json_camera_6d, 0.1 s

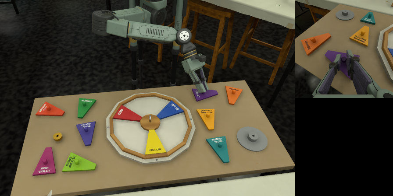R 253 -46 1148, 39 92 9, -83 39 -39, 15. Base. Camera 830, 0 -70 -72
{"arm": {"position": [0.253, -0.046, 1.148], "rotation": [0.395, -0.076, -0.916, -0.832, 0.393, -0.392], "gripper": 0.015}, "base": [0.000, 0.000, 0.000]}

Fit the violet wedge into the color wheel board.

{"arm": {"position": [0.251, -0.056, 1.135], "rotation": [0.385, -0.071, -0.920, -0.841, 0.383, -0.381], "gripper": 0.007}, "base": [0.000, 0.000, 0.000]}
